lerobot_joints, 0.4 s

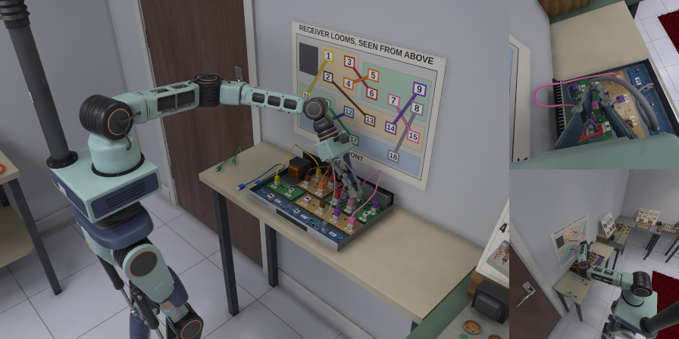R joints -11 98 -87 73 -103 -54 35, 581 -417 101, 0 -58 -82, -100 -1 0, 11. Torso joints 446. Base. Camera -412 -1170 991, 52 65 -55, 75 -66 -6
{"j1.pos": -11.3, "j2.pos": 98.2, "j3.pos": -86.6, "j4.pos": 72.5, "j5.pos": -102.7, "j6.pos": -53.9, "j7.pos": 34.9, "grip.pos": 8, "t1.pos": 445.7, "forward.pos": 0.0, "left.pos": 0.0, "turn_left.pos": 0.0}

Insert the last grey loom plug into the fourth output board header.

{"j1.pos": -6.6, "j2.pos": 99.9, "j3.pos": -86.4, "j4.pos": 66.0, "j5.pos": -102.9, "j6.pos": -52.8, "j7.pos": 37.2, "grip.pos": 0, "t1.pos": 445.7, "forward.pos": 0.0, "left.pos": 0.0, "turn_left.pos": 0.0}
